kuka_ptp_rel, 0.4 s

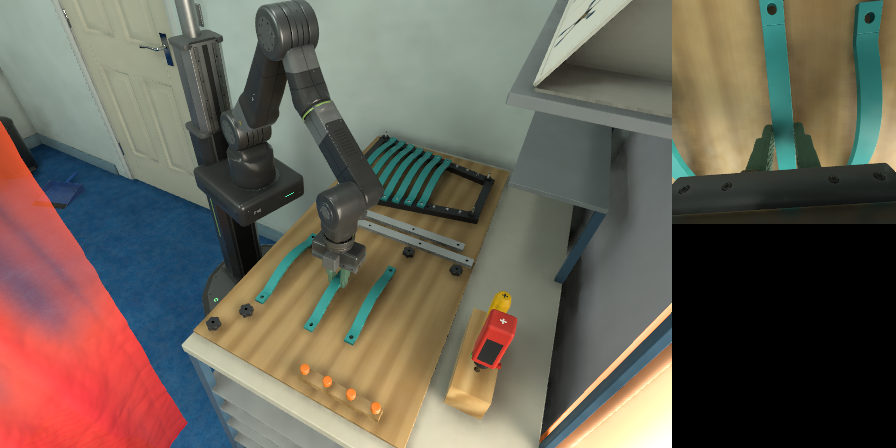R joints 6 47 79 0 54 66, 593 -125 40, 0 0 -100, 95 30 0, 21. Torso joints 484. Base. Camera 1010 -538 745, -53 52 -67, 69 72 1

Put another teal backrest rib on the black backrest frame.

PTP_REL {A1 -1.40, A2 -5.30, A3 -1.44, A4 0.00, A5 6.74, A6 1.38}
GRIP(0.1)
